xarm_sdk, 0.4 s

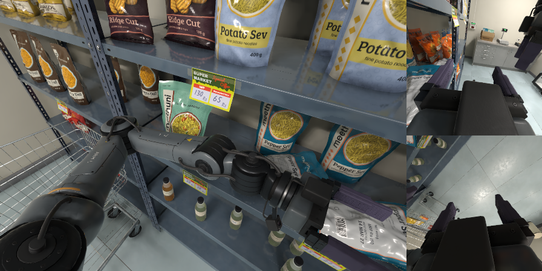R 383 -85 289, 0 0 -100, 0 -100 0, 94. L 482 70 277, 45 -89 0, -89 -45 0, 94. Base. Head 63 40. Camera 198 76 577, 34 68 -64, 89 -45 0
right.set_servo_cartesian([382.9, -84.8, 288.9, -180.0, 0.0, -0.1])
right.set_gripper_position(850)
left.set_servo_cartesian([482.3, 69.7, 276.7, -74.2, -89.9, -168.8])
left.set_gripper_position(846)
base.move(0.0, 0.0, 0.0)
head.move(63.2, 40.1)

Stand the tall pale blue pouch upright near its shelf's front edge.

right.set_servo_cartesian([382.9, -85.5, 289.0, -180.0, 0.0, -0.1])
left.set_servo_cartesian([482.4, 68.9, 276.6, -38.0, -89.9, -205.0])
base.move(39.2, -72.5, 0.0)
head.move(63.1, 40.1)
